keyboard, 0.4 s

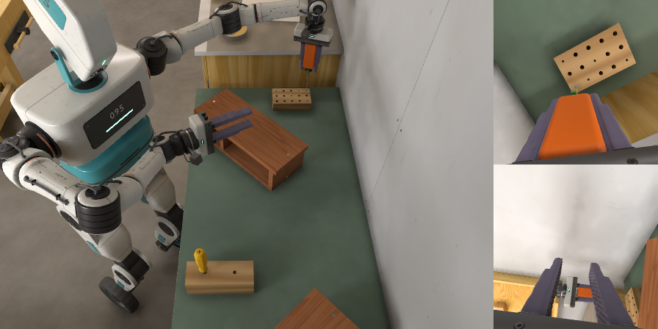R -7 863 857, 89 0 46, 0 100 0, 40. L 228 1022 1285, 1 100 -1, -95 1 32, 42. Base. Camera 1180, -1 78 62, 100 1 0

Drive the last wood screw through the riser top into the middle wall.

L> a1 f10 j1 x10
